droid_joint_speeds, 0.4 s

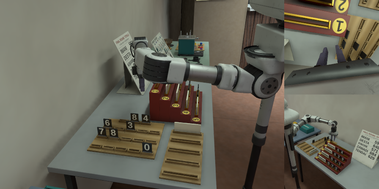R joints -8 100 91 94 80 88 85, 659 -340 175, 0 0 -100, -16 99 0, 26. Torso joints 637. Base. Camera 627 780 664, 3 -90 -43, -100 -1 -4

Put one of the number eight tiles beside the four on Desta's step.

[-0.28, -0.16, 0.10, 0.07, 0.17, -0.10, 0.92, 0.76, 0.000, 0.000, 0.000, 0.000]
